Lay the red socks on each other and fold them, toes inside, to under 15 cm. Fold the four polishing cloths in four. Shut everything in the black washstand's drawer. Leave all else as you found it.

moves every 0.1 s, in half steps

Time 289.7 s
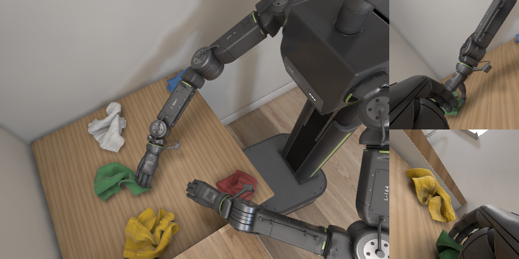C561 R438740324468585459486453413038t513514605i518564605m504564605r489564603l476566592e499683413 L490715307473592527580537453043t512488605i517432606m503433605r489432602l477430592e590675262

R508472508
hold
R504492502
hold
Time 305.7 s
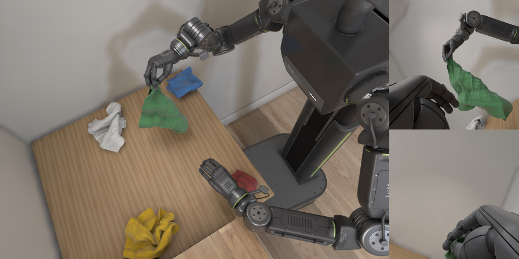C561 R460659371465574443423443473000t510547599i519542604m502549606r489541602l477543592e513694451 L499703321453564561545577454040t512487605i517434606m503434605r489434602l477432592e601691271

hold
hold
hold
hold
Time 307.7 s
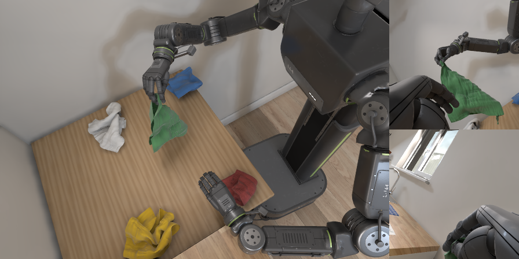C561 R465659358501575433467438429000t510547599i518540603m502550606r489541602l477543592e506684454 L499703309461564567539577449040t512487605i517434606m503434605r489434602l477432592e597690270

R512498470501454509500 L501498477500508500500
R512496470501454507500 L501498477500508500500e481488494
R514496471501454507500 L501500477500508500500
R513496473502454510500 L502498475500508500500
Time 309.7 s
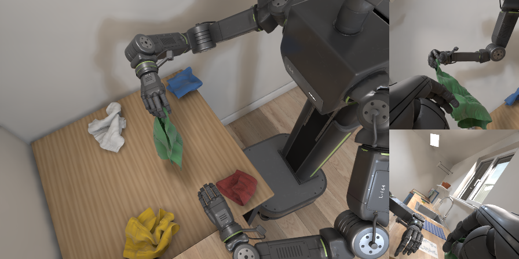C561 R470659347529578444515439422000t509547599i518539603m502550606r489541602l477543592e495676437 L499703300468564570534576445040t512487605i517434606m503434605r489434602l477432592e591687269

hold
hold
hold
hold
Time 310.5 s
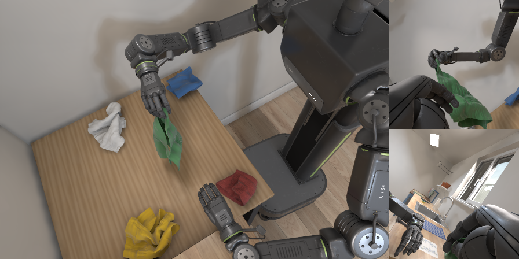C561 R470659347529578444515439422000t509547599i518539603m502550606r489541602l477543592e495676437 L499703300468564570534576445040t512487605i517434606m503434605r489434602l477432592e591687269

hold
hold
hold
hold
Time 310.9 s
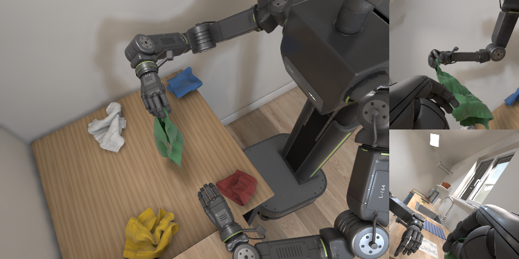C561 R470659347529578444515439422000t509547599i518539603m502550606r489541602l477543592e495676437 L499703300468564570534576445040t512487605i517434606m503434605r489434602l477432592e591687269

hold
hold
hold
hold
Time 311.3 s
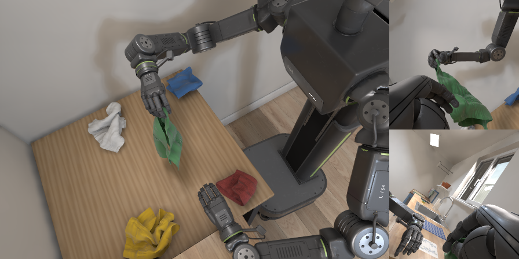C561 R470659347529578444515439422000t509547599i518539603m502550606r489541602l477543592e495676437 L499703300468564570534576445040t512487605i517434606m503434605r489434602l477432592e591687269

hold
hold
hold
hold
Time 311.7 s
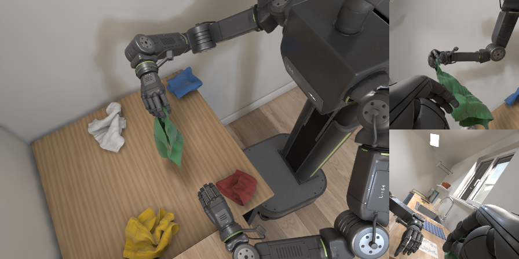C561 R470659347529578444515439422000t509547599i518539603m502550606r489541602l477543592e495676437 L499703300468564570534576445040t512487605i517434606m503434605r489434602l477432592e591687269

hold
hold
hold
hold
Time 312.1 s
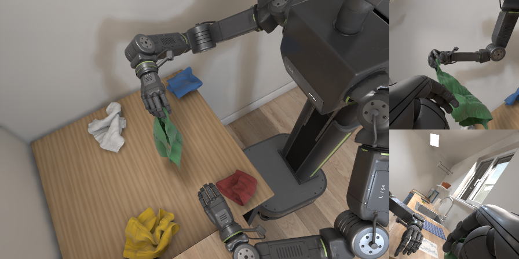C561 R470659347529578444515439422000t509547599i518539603m502550606r489541602l477543592e495676437 L499703300468564570534576445040t512487605i517434606m503434605r489434602l477432592e591687269

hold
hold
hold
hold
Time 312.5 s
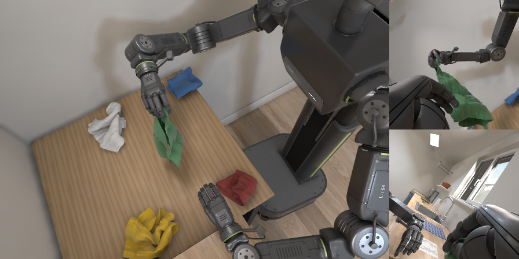C561 R470659347529578444515439422000t509547599i518539603m502550606r489541602l477543592e495676437 L499703300468564570534576445040t512487605i517434606m503434605r489434602l477432592e591687269

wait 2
R503498503500492506500e494486500
R500498504500484511500e487474499
R500498506501478513500e484464498
R499498508500476515500e482460497
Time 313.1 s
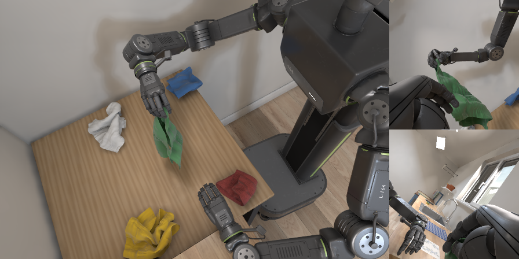C561 R470659348529579446522440424000t509547599i518539603m502550606r489541602l477543592e493673437 L499703300468564570534576445040t512487605i517434606m503434605r489434602l477432592e591687269

R499498508500476515500e482458497
R499498508500478515500e482456497
R499496508502478516500e483456495
R500496506501476518500e484456491
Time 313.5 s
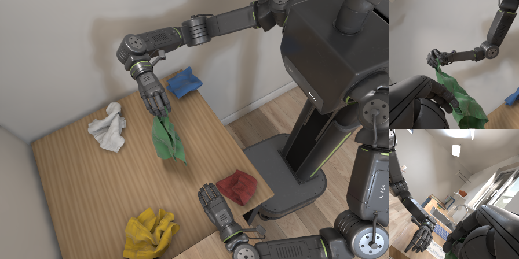C561 R469659349529582450537442427000t509547599i518539603m502550606r489541602l477543592e491666437 L499702300468564570534576445040t512487605i517434606m503434605r489434602l477432592e591687269

R500498506501476518500e484454491
R500498506501476518500e484446496
R500498506502476516500e484436498
R499496508502476516500e485426500
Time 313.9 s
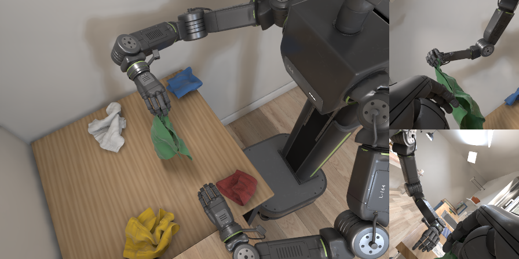C561 R469659349527585454551447433000t509547598i518538603m502550607r489541602l477543592e488658437 L499703300468564570534576445040t512487605i517434606m503434605r489434602l477432592e591687269

R499496508502478516500e485416500
R499498508500478515500e489414500
R497498507499486513500r500499500e492432499
Re495464496
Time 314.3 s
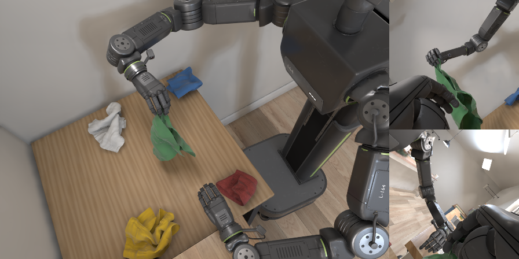C561 R468659350525587458563452439000t509547598i518538603m501550607r489541602l477543592e486646437 L499702300468564570534576445040t512487605i517434606m503434605r489434602l477432592e591687269

R500498504
hold
hold
hold
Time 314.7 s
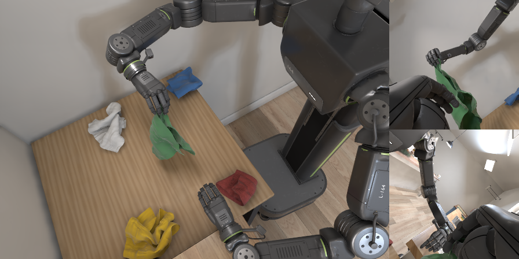C561 R468659351524587458565453440000t509547598i518538603m501550607r489540602l477543592e486644438 L499703300468564570534576445040t512487605i517434606m503434605r489434602l477432592e591687269

hold
hold
hold
hold
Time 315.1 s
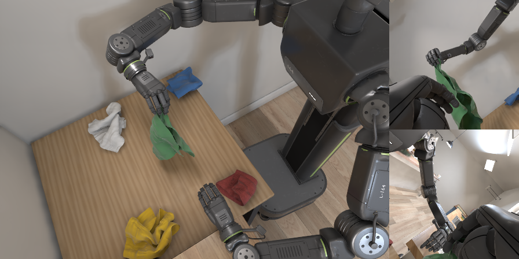C561 R468659351524587458565453440000t509547598i518538603m501550607r489540602l477543592e486644438 L499703300468564570534576445040t512487605i517434606m503434605r489434602l477432592e591687269

hold
hold
hold
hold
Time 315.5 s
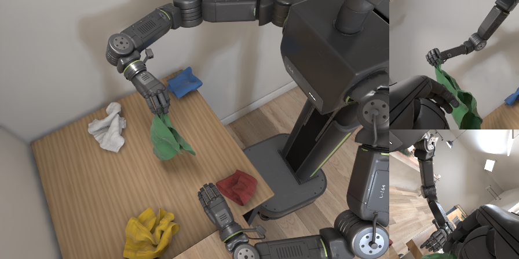C561 R468659351524587458565453440000t509547598i518538603m501550607r489540602l477543592e486644438 L499703300468564570534576445040t512487605i517434606m503434605r489434602l477432592e591687269

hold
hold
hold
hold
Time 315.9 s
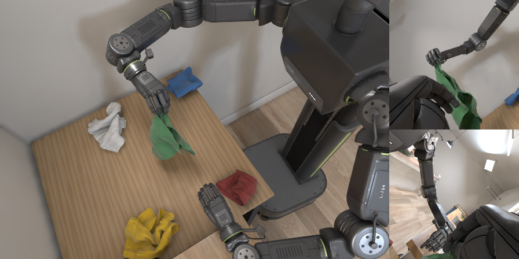C561 R468659351524587458565453440000t509547598i518538603m501550607r489540602l477543592e486644438 L499703300468564570534576445040t512487605i517434606m503434605r489434602l477432592e591687269

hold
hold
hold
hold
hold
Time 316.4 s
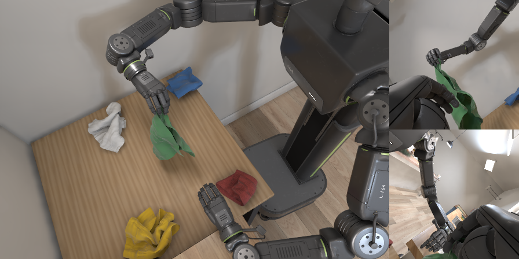C561 R468659351524587458565453440000t509547598i518538603m501550607r489540602l477543592e486644438 L499703300468564570534576445040t512487605i517434606m503434605r489434602l477432592e591687269

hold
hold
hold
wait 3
L499498513509492495500t500499500i500501500m500501500r500501500l500501500
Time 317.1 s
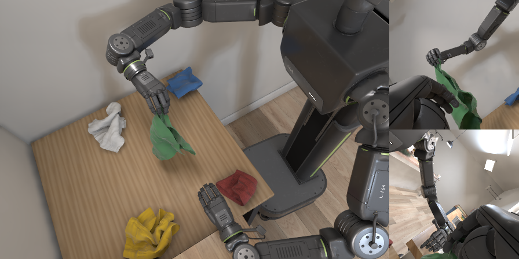C561 R468659351524587458565453440000t509547598i518538603m501550607r489540602l477543592e486644438 L499703300468564570534576445040t512487605i517434606m503434605r489434602l477432592e591687269

L495498522517482490500t500499500r500502500
L493498532524474484500t500495499i500503499m500502499l500502500
L493498534527470481500t500498500i500502500m500502500r500502500l500501500
L492498536527470481500t500495500i500503500m500502500l500502500
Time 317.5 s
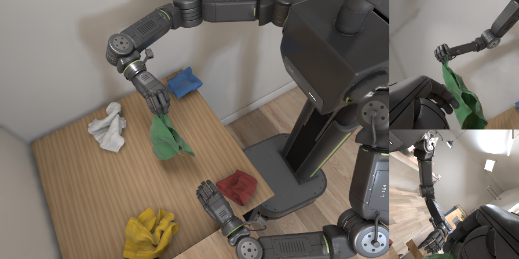C561 R468659351524587458565453440000t509547598i518538603m501550607r489540602l477543592e486644438 L498702304464559572545579458035t513484604i517437605m503436605r489436602l477433592e595690271

L492498536529470482500t500500501i500501500r500502500l500501500
L492498536529470482500t500496500i500503500m500501500l500502500
L492498536528468479500t500501500i500501500r500502500e529530525
L492498536528468479500m500501500l500502500e528528527
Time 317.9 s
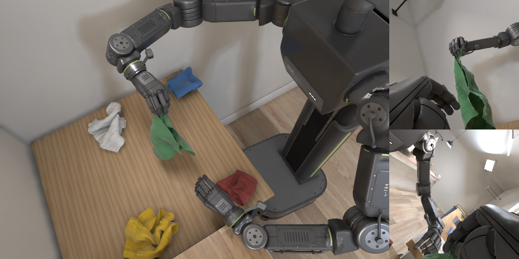C561 R468659351524587458564453440000t509547598i518538603m501550607r489540602l477543592e486644438 L496702310458552575559578479030t513481605i517439605m503437605r489438602l477435592e600693273

L492496536527468481500t500501500i500501500m500502500r500502500e525524523
L491496537529470482500t500499500l500502500
L491498537529470482500t500498500m500502500
L491498537527470481500t500495499i500502500r500501500l500502500
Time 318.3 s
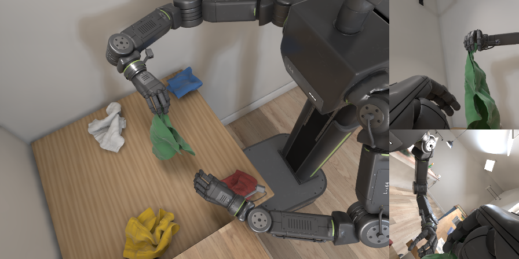C561 R468659351524587458565453440000t509547598i518538603m501550607r489540602l477543592e486644437 L494701315451545574569573501030t513482605i517440605m503439605r490439602l477437592e604697277

L492498536527468481500t500498500m500502500r500502500
L492496536527468481500t500495499i500503500l500502500
L493496538527468481500t500500501i500501500m500502500r500502500
L493496538527470481500t500496500i500503500l500502500
